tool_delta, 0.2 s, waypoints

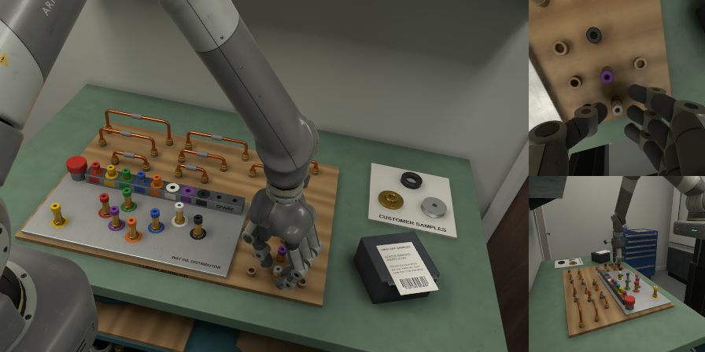R 92 698 561, 6 100 -3, 86 -7 -50, 25, tips 0 -25 176, 30 23 178, 0 24 178, -30 23 178. Base. Camera 758, 6 65 75, 100 -9 0

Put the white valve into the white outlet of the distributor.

R500500508500500500498t500502500i500498500m500498500r500498500 B500500500
